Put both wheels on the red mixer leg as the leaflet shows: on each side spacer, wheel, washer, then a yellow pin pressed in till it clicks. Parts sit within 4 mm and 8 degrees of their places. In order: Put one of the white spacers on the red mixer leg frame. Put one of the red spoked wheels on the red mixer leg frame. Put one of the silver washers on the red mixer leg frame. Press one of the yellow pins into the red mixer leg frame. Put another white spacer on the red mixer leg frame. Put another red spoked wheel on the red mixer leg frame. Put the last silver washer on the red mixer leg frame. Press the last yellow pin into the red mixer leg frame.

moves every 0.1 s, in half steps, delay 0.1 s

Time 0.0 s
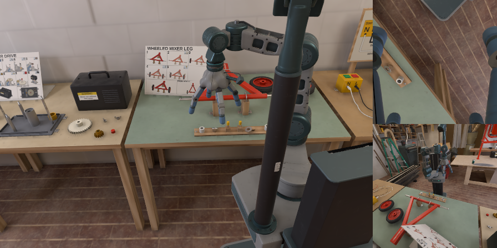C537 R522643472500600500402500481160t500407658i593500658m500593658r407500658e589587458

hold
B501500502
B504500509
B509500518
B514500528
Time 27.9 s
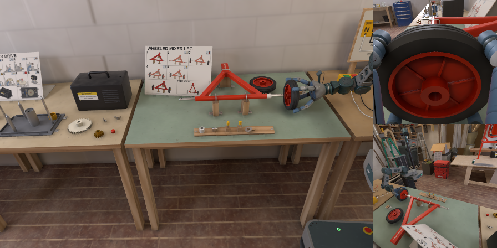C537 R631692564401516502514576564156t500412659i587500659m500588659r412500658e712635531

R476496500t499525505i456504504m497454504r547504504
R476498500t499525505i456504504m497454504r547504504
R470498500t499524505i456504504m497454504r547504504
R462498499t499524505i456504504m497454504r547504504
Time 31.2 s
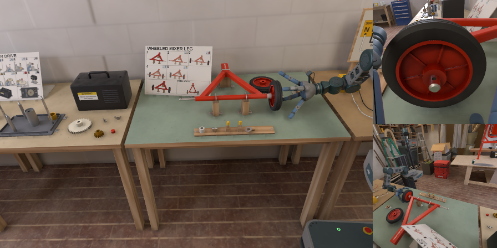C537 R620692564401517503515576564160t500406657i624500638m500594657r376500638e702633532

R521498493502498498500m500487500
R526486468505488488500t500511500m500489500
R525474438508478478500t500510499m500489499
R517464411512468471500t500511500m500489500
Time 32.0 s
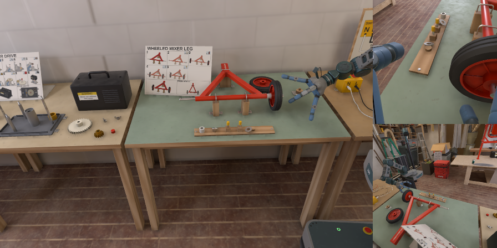C537 R626683538414547477513561578113t500435658i624500638m500567658r376500638e704610517

R455482406531454462500t500512500m500488500
R436490417537454465500t500512500m500488500
R419500430541456465500t500512496m500488500
R407512451541460465500t500512485m500488493
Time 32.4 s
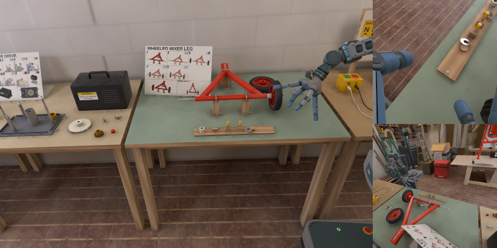C537 R616681519440573468498539592084t500450658i624500638m500553658r376500638e691596500

R400520473539464467500t500511478m500488484
R394528494537470467500t500511476m500487475
R389536510537474467500t500503498m500492493
R384540520537478467500t500505498i497500502m500488494r502500502
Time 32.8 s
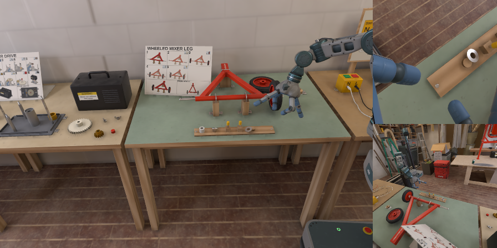C537 R596686515467592479480515597052t500466633i624500638m500537639r376500638e671595492

R386542522537478467500t500502495i500500499m500497489r500500499e365548486
R398538519532482470500i501500499m500500489
R417532516528484476500m500502491
R441522512521490484500t500501498i499500501m500498499r501500500
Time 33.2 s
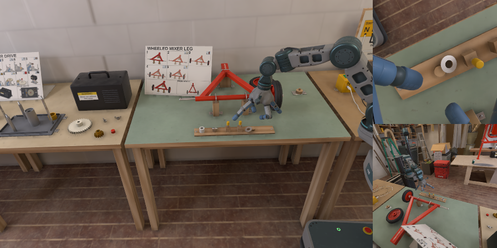C537 R574695520491600497467500594045t500468629i624500638m500532630r376500638e643604490

R465516507515494491500t500500499i500500501m500500498r500500499
R486508505
Rt500499500r499500499
R500500502502500500500
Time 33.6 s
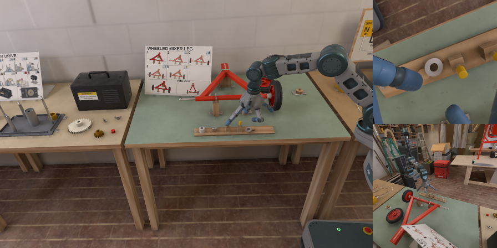C537 R568697521497600505463494593045t500468628i624500638m500532628r377500638e631610487

hold
Rr500500501
R500502500
R500508500
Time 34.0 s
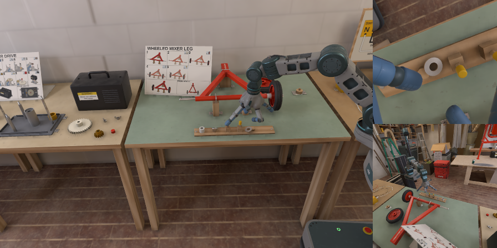C537 R568697521498600506463494593046t500468628i624500638m500533628r376500638e631610486

R500518502
R500536502
R500550502
R500558502
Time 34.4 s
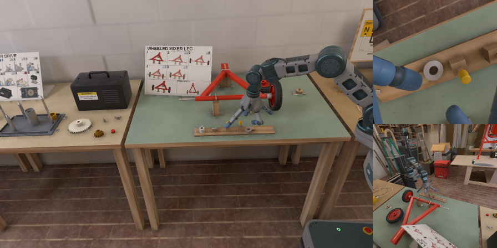C537 R568703521498600506463494593046t500468628i624500638m500533628r376500638e630611487

R500558502
R500546502
R500532500
R502526500
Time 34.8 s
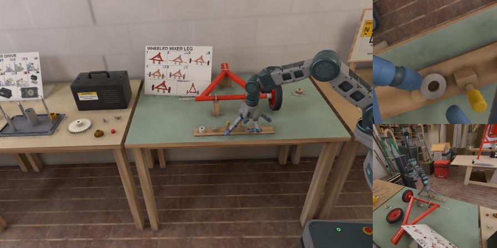C537 R568714522498600506463494593046t500468628i624500638m500533628r376500638e627616489

R502522500
R500514500
R500504500
hold
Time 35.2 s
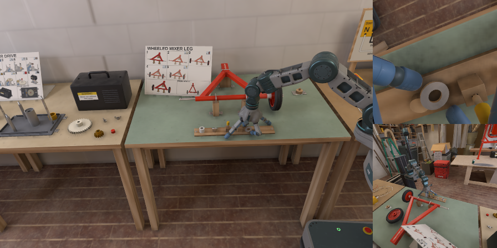C537 R568718522498600506463494593046t500468628i624500638m500533628r376500638e626618489

hold
Rt500505499m500495500
hold
Rt500505500m500495500
Rt500505500m500495500
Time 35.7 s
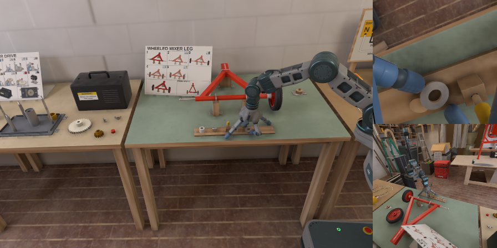C537 R568718522497600506463494593038t500472627i624500638m500529628r376500638e626618489

Rt500505500m500495500
Rt500505500m500495500
Rt500505500m500495500
Rt500501500m500499500
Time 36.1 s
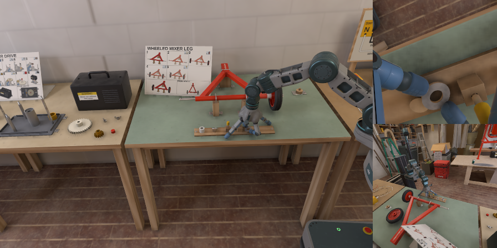C537 R568718522497600506463494593027t500478628i624500638m500524628r376500638e626618489

Rt500501498i499500501m500496496r501500501
Rt500503496i496500504m500492492r504500504
R500500500t500505495i493500506m500490490r507500506
R500488500i493500506m500490492r507500506
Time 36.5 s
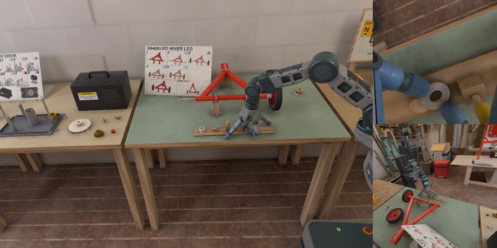C537 R568718522498600506463494593025t500479626i622500640m500523628r378500640e626618489

R500472500t500504498i493500505r507500506
R504450502500504502500i493500505r507500505
R512430507497510508500i493500505m500492494r506500504e542468503
R529412516492522522500t500502499i493500505m500495496
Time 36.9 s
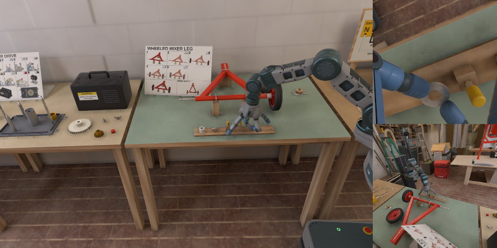C537 R568710522496600506465493593024t500479626i613500647m500522627r387500647e627615488

R546400525485536535500t500501500i495500503m500497497r503500502
R556396528481544541500i500500499
R560398530479546543500i503500498r499500499
R564404535477548544500i504500497m500497498r497500498
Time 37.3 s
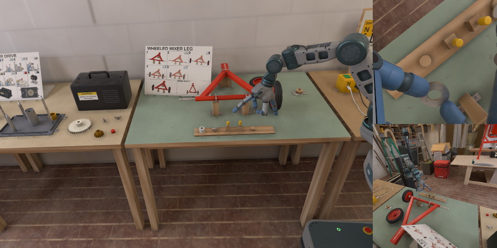C537 R577689527472596501492497600024t500478627i608500650m500522627r391500650e648602491

R571414541473548544500i504500498
R577426548469550544500i503500498r497500498
R582440554465554544500
R588452561459554543500
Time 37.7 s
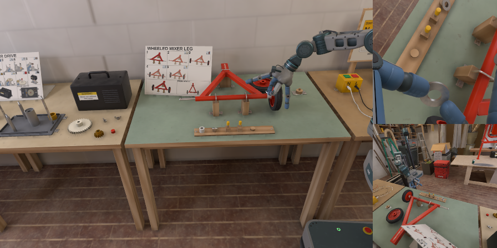C537 R591671536444583500527519595024t500478627i613500647m500522627r387500647e673594491

R592466565455554543500
R588484565451554543500
R580500558447550542500
R568518551443546542500e558534560
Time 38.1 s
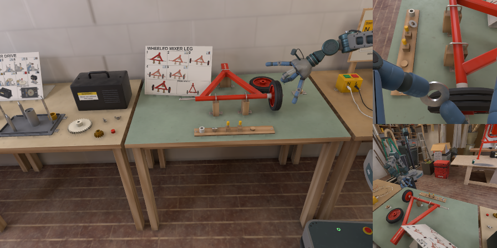C537 R609665549422562503548557566024t500478627i614500647m500522627r387500647e690593495

R559536544439544542500e553546570
R550556536437540542500
R540570529435536541500
R534580527433534543500
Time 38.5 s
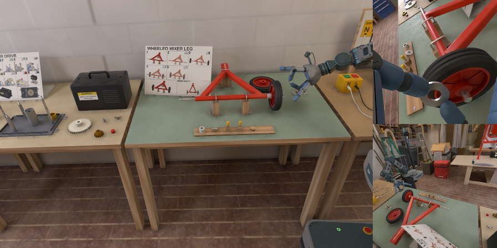C537 R620673558408539507539590517024t500478627i614500647m500522627r387500647e701602509

R532580524435534543500
R529572520441530538500
R523560516451524533500
R515542511466516522500
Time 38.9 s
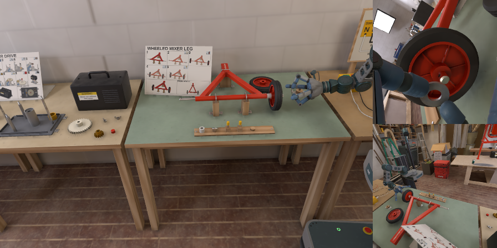C537 R627688563403516517510594467025t500478627i614500647m500522627r387500647e707623526

R510526507479510513500
R504512502492506505500
hold
R500500498500500500500
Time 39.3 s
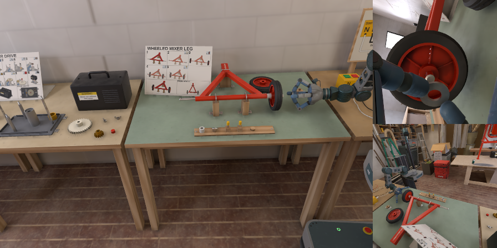C537 R629693565403510522499589455025t500478627i614500647m500522627r387500647e709634531

hold
R496500500
R476500500500496498500
R456500501500492496500
R450500500500492496500
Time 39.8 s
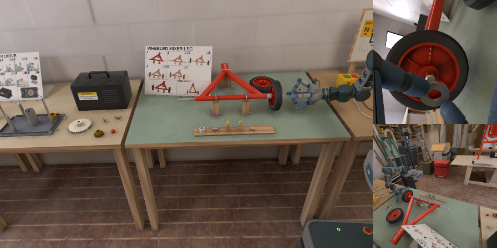C537 R627693565403510521500589455025t500478627i614500647m500522627r387500647e708634531

R458500501500494496500
R470500502
R474500500
R478498500
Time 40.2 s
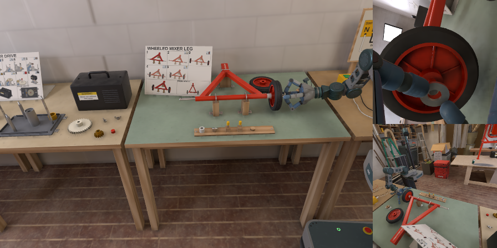C537 R618693565402513516504589455025t500478627i614500647m500522627r387500647e700633531

R478498500
R476500500
R478500500
R486500499
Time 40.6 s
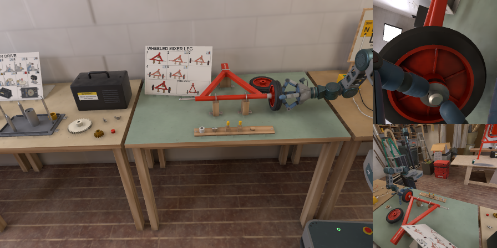C537 R613693565402513516504589455025t500478627i614500647m500522627r387500647e697633531

hold
hold
R496500500500498500500m500498499
Rt500501500m500499500
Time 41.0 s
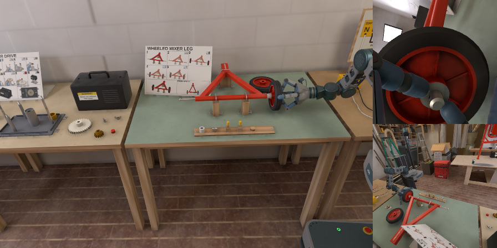C537 R612693565402513516504589455025t500479626i614500647m500523627r387500647e695633531

Rt500498500m500502500
Rt500495500m500505500
Rt500490501i503500498m500509500r497500498
Rt500490501i507500495m500510500r493500495
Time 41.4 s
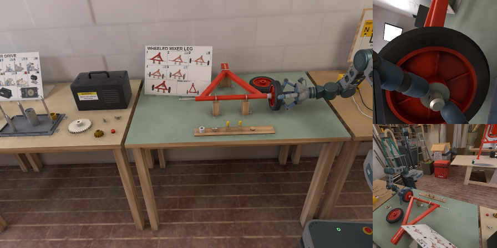C537 R611693565402513515504589455028t500477626i614500647m500524627r387500647e695633532

Rt500495501i508500494m500505500r492500494
Ri506500495r494500494
R510500499i504500496m500499500
R524500498t500501500r497500497
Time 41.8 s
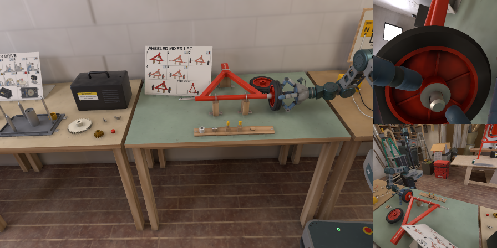C537 R611693565402513515504589455045t500468628i621500641m500532627r379500641e695633532

R536500499i502500498
R540500499
R532500500
hold
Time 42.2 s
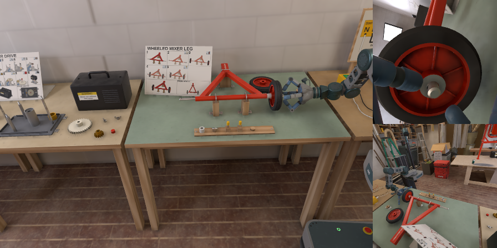C537 R618693565402513516504589455044t500469628i624500638m500531627r376500639e700633531

hold
hold
hold
Rm500500501
Rt500493510m500507510
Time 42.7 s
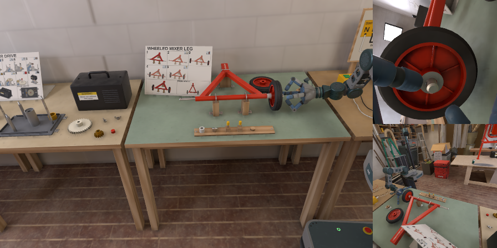C537 R620693565402513515504589455044t500469628i624500638m500531627r376500638e702633531

Rt500477524m500525526
Rt500458528m500547529
Rt500450517m500553518
Rt500466506m500537506
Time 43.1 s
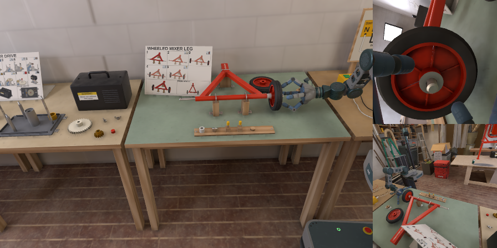C537 R620693565402513515504589455092t500444653i624500638m500555652r376500638e702633531

Rt500484500m500519499
Rt500493499m500507499
hold
R502500498t500504499m500494500
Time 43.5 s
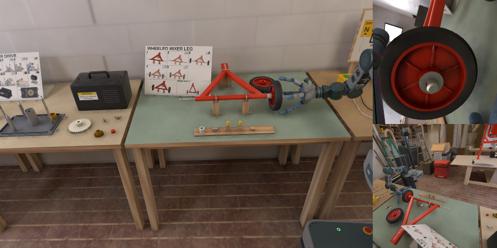C537 R620693565402513515504589455160t500409658i624500638m500593657r376500638e702633531

R510500499t500512500m500488500
R520494497504498498500t500511500m500488500
R523474488517490491500t500511500m500489500
R518448473531480484500t500511500m500489500
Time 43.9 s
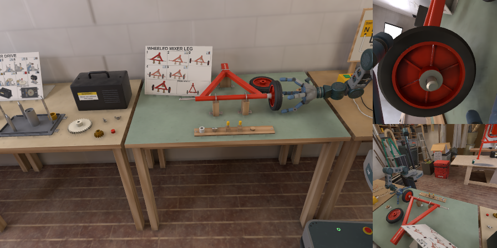C537 R622693564402513515505590456146t500418658i624500638m500583658r376500638e704632531

R507420458548468475500t500511500m500489500e510404447
R498402452558462468500t500511500m500489500e500386424
R492394447563458466500t500511500m500489500e489386409
R484398447565458465500t500511500m500489500e481402402
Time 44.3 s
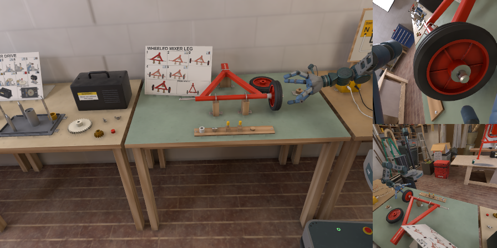C537 R624678557404526502526596490120t500431658i624500638m500570658r376500638e706614520

R472414450563456464500t500511500m500489500
R459428453561454464500t500511500m500489500
R437450457557454464500t500512500m500488500
R419470462555454466500t500512500m500488500
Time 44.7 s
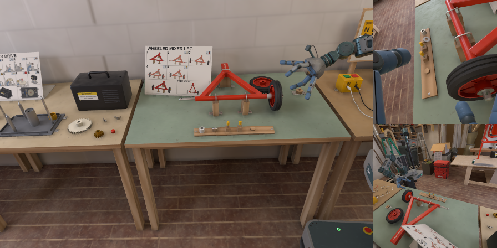C537 R619660545415552491544579544092t500446658i624500638m500557658r376500638e700597502

R402490465551452464500t500513500m500488500
R392506468549452461500t500513499m500487499
R388522470543456461500t500513499m500487499
R392536468537460461500t500513500m500487500
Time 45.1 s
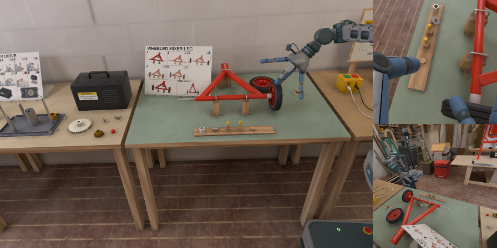C537 R600658538437577489537542583062t500462658i624500638m500543658r376500638e683594495

R398548466529464460500t500505500m500488500
R400560465523468458500t500504500m500494500
R404570463519472455500t500505498i499500501m500495498e366550494
R410578463515476455500t500502500i500500501m500496500
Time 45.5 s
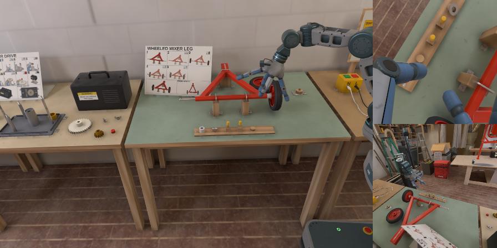C537 R579667531464593494519514597038t500472658i624500638m500529657r376500638e658599495

R422574468511480461500t500504498i498500502m500492497r501500501
R434562473508484467500t500508496i494500505m500486494r504500504
R453544481508490477500t500501500i500500499m500499500r500500499
R471530488505494486500t500503500i498500501m500496499r501500501
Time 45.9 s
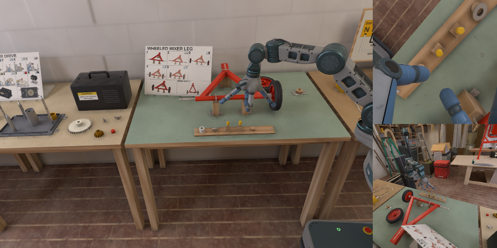C537 R563682525493600498505503600023t500479655i622500640m500521654r377500639e631613492

R488516495t500496502i503500497m500504503r498500498
R496508500502500498500t500495502m500506503
Rt500495502i502500499
R500500500i501500499r499500499
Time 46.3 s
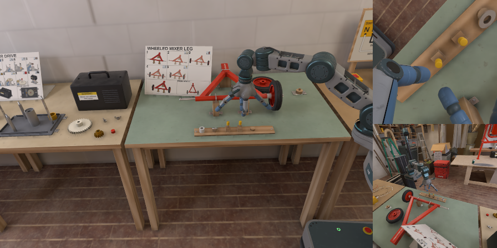C537 R560686523500600499503501600025t500477656i622500639m500521656r377500639e624618490

R500502500i501500499
R500510502
R496522502
R492542501
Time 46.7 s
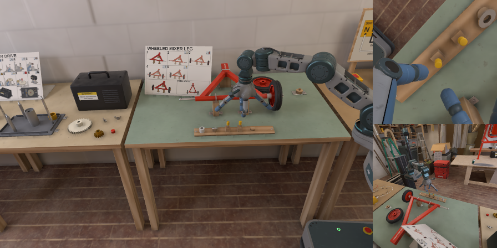C537 R560687523500600500503500600032t500475657i624500638m500525657r376500638e623618489

R488556499
R490552499
R494540500502500500500
R498532500
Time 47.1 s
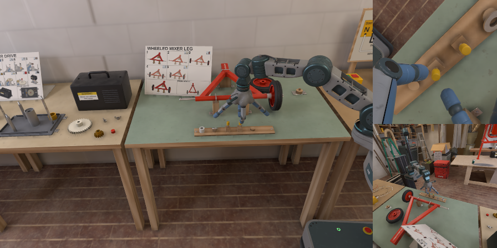C537 R558697523500600500503500600032t500475657i624500638m500525657r376500638e621622490

R500526500
R500516500500500500500
hold
hold
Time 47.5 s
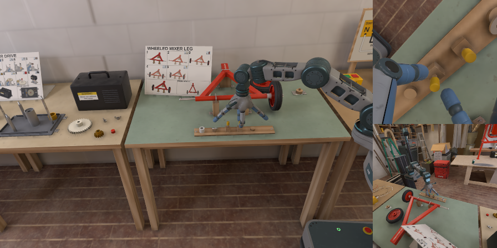C537 R557702523500600500503500600032t500475657i624500638m500525657r376500638e620624490

hold
Rt500505500m500495500
hold
Rt500505500m500495500
Rt500505500m500495500
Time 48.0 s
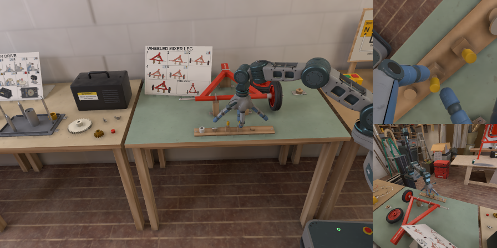C537 R557702523500600500503500600025t500478658i624500638m500522658r376500638e620624490

Rt500505500m500495500
Rt500505500m500495500
Rt500505500m500495500
Rt500505500m500495500
